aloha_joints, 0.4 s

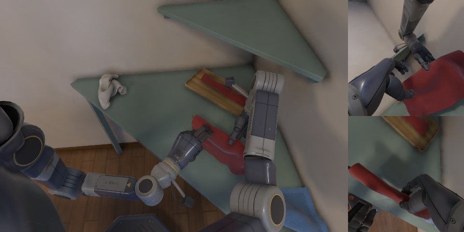R joints 5 70 -45 45 47 -110 27, 545 -95 131, -71 0 -71, 71 1 -71, 14, tips 14 25 125, 24 54 126, 6 55 125, -10 42 56, -22 42 51. L joints 22 3 -80 101 -84 -59 79, 471 -29 154, 83 0 -55, -55 0 -83, 54, tips 15 -12 124, 23 -82 125, 6 -81 125, -10 -40 66, -22 -39 59. Torso joints 553. Base. Camera 163 -210 776, 41 42 -81, 67 -74 -5
[0.383, 0.052, -1.396, 1.766, -1.470, -1.026, 1.373, 0.57, 0.015, -0.012, 0.124, 0.023, -0.082, 0.125, 0.006, -0.081, 0.125, -0.010, -0.040, 0.066, -0.022, -0.039, 0.059, 0.092, 1.219, -0.788, 0.789, 0.821, -1.918, 0.464, 0.15, 0.014, 0.025, 0.125, 0.024, 0.054, 0.126, 0.006, 0.055, 0.125, -0.010, 0.042, 0.056, -0.022, 0.042, 0.051, 0.553, 0.000, 0.000, 0.000]

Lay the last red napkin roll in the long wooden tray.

[0.242, 0.227, -1.355, 1.686, -1.371, -1.139, 1.434, 0.57, 0.015, -0.012, 0.124, 0.023, -0.082, 0.125, 0.006, -0.082, 0.125, -0.010, -0.040, 0.066, -0.021, -0.039, 0.059, 0.093, 1.219, -0.787, 0.792, 0.821, -1.919, 0.465, 0.00, 0.017, 0.052, 0.117, 0.021, 0.041, 0.121, 0.005, 0.044, 0.120, -0.010, 0.042, 0.056, -0.022, 0.042, 0.051, 0.553, 0.000, 0.000, 0.000]
